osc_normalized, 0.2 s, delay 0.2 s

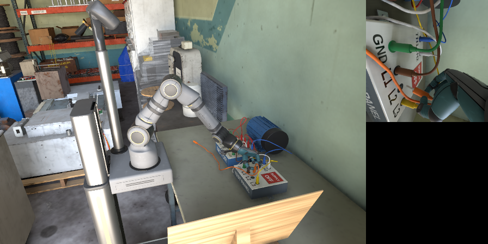R 523 -223 104, 5 -74 -67, 100 1 5, 2, tips 15 28 90, 15 47 92, 6 38 52. Base. Camera 39 -1062 764, 18 89 -41, 97 -23 -6

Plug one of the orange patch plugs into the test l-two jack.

[-0.002, 0.002, -0.002, 0.000, 0.000, 0.000, 1.00, 0.000, 0.000, 0.000, 0.000, 0.000, 0.000, 0.000, 0.000, 0.000, 0.000, 0.000, 0.000]
